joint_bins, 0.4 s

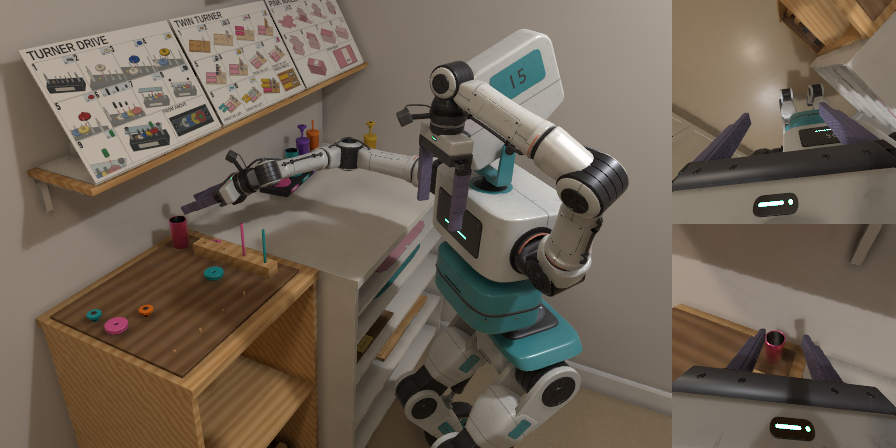R joints 91 53 -85 82 32 -67 -109, 721 -468 144, 76 -47 -45, -52 -85 0, 68. L joints 162 30 -107 92 -28 109 -117, 274 133 351, 0 0 -100, 0 -100 0, 128. Torso joints 246. Base. Camera 789 1044 876, -27 -83 -48, -95 31 0

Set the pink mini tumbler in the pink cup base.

122 114 127 101 130 143 123 135 128 128 128 128 128 128 128 255 128 128 128 128
